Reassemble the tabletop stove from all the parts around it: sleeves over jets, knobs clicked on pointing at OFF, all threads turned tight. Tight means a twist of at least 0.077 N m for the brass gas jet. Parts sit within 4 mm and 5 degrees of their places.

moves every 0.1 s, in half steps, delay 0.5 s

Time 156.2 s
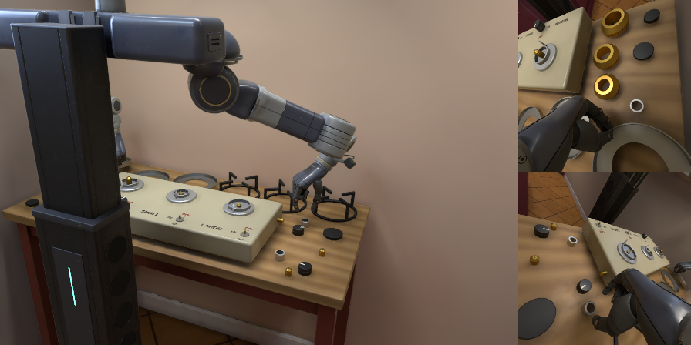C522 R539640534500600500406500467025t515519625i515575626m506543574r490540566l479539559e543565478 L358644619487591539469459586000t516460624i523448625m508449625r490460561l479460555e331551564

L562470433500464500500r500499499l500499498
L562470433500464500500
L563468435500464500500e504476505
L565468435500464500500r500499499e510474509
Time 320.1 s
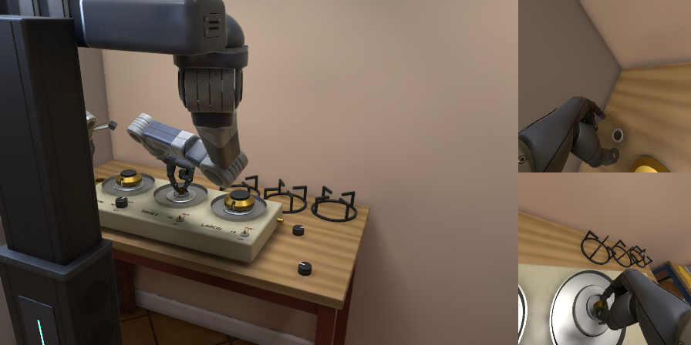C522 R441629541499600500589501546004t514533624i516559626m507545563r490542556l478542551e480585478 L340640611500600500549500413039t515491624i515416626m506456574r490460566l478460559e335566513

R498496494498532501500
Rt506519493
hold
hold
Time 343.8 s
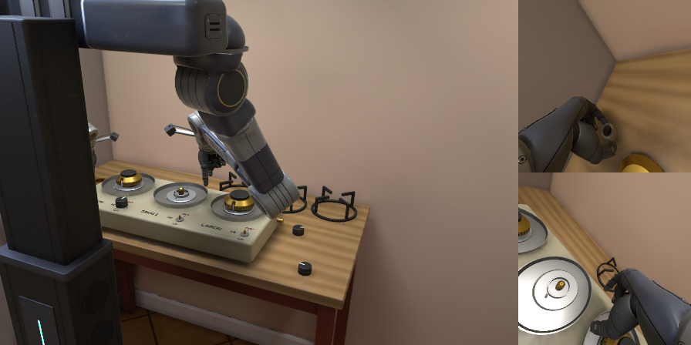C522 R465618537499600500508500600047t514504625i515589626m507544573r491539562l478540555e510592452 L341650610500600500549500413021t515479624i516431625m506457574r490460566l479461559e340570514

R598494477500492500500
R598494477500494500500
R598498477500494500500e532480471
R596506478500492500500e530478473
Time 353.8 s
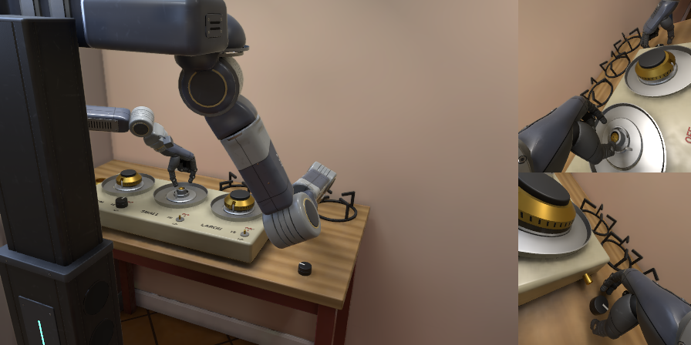C522 R533651521500600500484500599050t515514625i524579625m506579625r490540566l479539560e517592422 L443624544501600501422501437027t514482624i515425626m506456565r490458557l478459552e343569517

Rt500499500i500501500m500501500r500500501 L551510566502506499500r500500502
Ri500501500m500501500 L551510566502506499500r500500502l500500502
L550514564502506499500
L547520561500508500500r500501501l501500501
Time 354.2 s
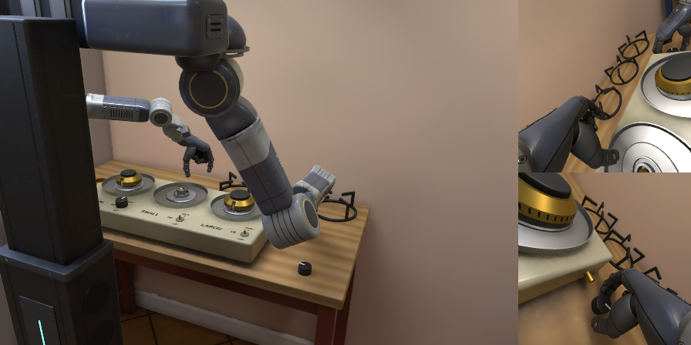C522 R533652522500600500484500599044t515517624i524576625m506575625r490540566l479539560e516593423 L454622558500600500420500440042t514492624i515414626m506457573r490459563l478460556e354563528

L535526546500508500500
L520526529502506499500
L507518512
Ll500501501
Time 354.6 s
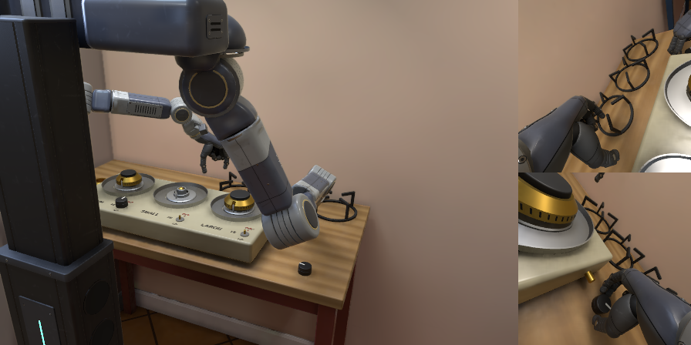C522 R533652521500600500484500599042t515518624i524575625m506575625r490540566l479539559e516593422 L465624571500600500417500444042t515493624i515414626m506456574r490459565l478460558e368560534

hold
hold
hold
hold
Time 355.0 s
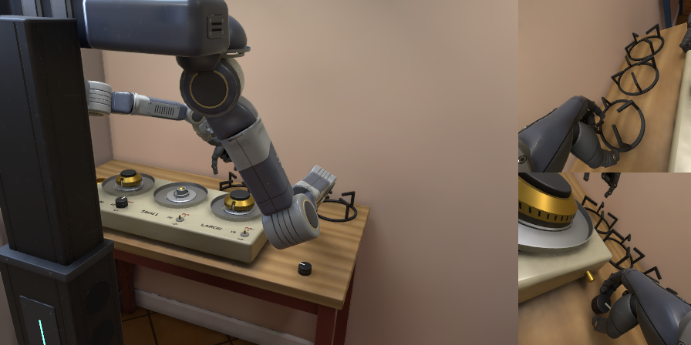C522 R533653521500600500484500599044t515517624i524576625m506576625r490540567l479539559e516593422 L473629582499600500414500448042t514493624i515414626m506456574r490460566l479460559e382560535

Rt500505500i500495500m500495500
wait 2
Rt500504500i500495500m500495500
hold
Rt500503500i500495500m500496500
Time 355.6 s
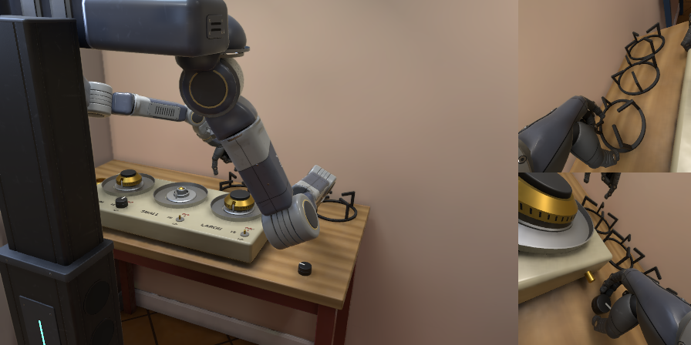C522 R533652521500600500484500599044t515517624i524576625m506576625r490540567l479539559e516593422 L473630582500600501414500448042t514493624i515414626m506456574r490460566l479461560e383561534

Rt500502500i500499500m500499500r500500499
Rt501509498i499497499m500497499r500500498l500501499
Rt501515497i499494499m500494498r500500497l501500497
Rt501517496i499492498m500493497r500500497l501501497
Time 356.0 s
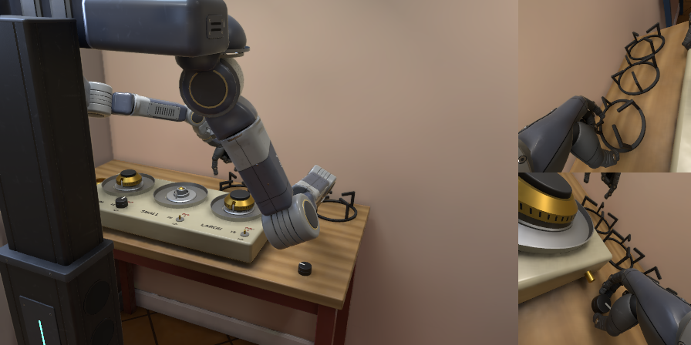C522 R533652521500600500484500599033t515522624i524571625m506571625r490540567l479539559e516593422 L473630582500600501414500448042t514493624i515414626m506456574r490460566l479461560e383561534

R497486499500496500500t501517496i499491498m500491497r500500497
R497464499500488500500i499490497r500500497l501501498
R496444495500478500500r500500497l500500498
R487436490500470500500i499491498r500500497l500500498e538474498
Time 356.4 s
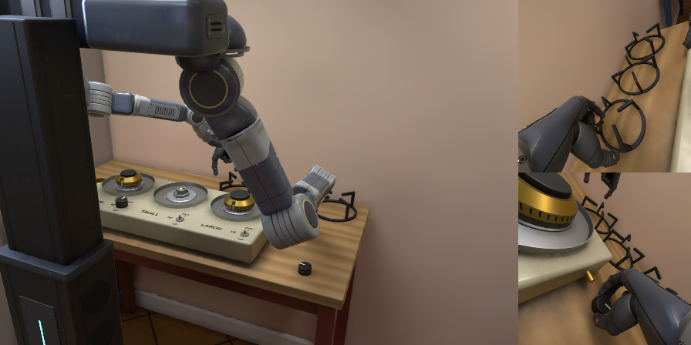C522 R533652521500600500484500599031t515522624i524569625m506568625r490540566l478539559e516593422 L473630582500600501414500448042t514493624i515414626m506456574r490460566l479461560e383561534

R481434484500466500500
R474440476500466500500t501517496r500501497l500501498
R464448469501466502500
R457458461499466503500
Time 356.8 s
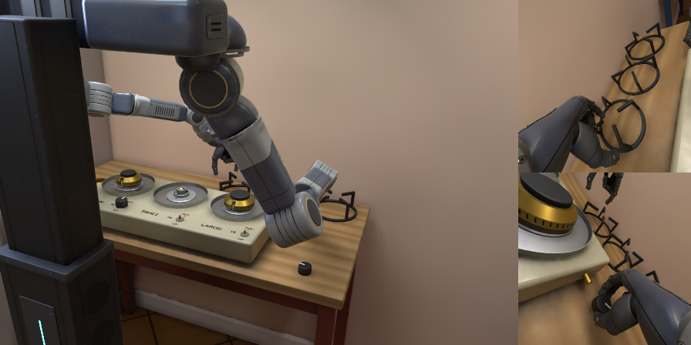C522 R533648521500600500478500598028t515524624i524568625m506568625r490540562l479540555e518592422 L473630582500600501414500448042t514493624i515414626m506456574r490460566l479461560e383561534

R452468459498464501500r500501498l500501498
R449476456500464500500e504492483
R448482454500466500500
R447486452498466501500r499502499
